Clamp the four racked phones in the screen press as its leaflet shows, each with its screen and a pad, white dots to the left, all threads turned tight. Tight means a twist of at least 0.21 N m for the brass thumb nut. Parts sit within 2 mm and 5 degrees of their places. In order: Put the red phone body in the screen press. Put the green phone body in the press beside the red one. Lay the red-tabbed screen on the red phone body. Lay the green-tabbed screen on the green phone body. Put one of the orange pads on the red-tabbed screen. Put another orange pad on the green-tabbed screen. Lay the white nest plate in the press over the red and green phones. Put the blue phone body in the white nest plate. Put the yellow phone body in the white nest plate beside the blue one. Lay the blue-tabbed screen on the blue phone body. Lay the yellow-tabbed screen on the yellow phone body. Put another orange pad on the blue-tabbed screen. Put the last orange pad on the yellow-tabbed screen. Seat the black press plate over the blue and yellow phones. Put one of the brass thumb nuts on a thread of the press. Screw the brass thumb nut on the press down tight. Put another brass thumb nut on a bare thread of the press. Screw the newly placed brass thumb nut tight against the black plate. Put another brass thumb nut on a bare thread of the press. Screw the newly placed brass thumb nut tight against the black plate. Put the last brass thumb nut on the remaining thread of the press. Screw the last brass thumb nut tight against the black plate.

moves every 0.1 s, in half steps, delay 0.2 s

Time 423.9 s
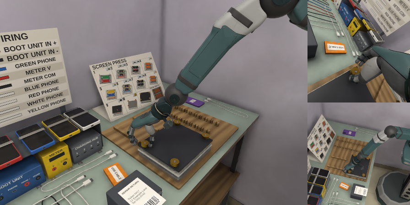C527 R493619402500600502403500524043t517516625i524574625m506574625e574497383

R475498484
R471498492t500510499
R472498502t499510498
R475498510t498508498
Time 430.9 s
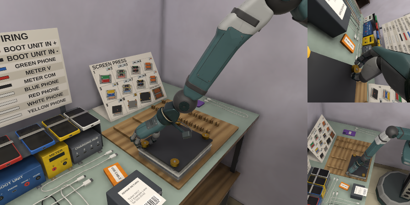C527 R496619401488591540404500472027t515525624i524567626m506567626e575495380

Ri499500500m500497500
Rt500511498i499495498m500496498
Rt502523494i498490496m500491495
Rt503532489i498484494m499486492
Rt503530489
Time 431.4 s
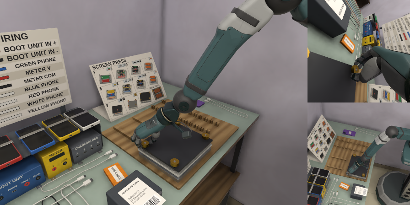C527 R496619400488591540404500472023t515525624i524563626m506563626e575495380

Rt503525492i497486496m500488495
R500500500498502500500t503521494i497488496m501490496
Rt504524492i497486495m500489495
R502500502500500500500t504528491i498485495m499487495
R502500502500500500500t505531489i498484494m499486494
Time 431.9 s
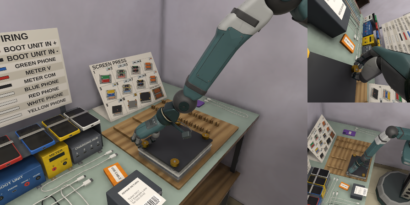C527 R496619401489591540404500473021t514526624i524562625m506562625e575495380

R502500502498502500500
R500500504490512499500t505530489
R498498504480522495500
R498498506474530494500
R499498510470536496500
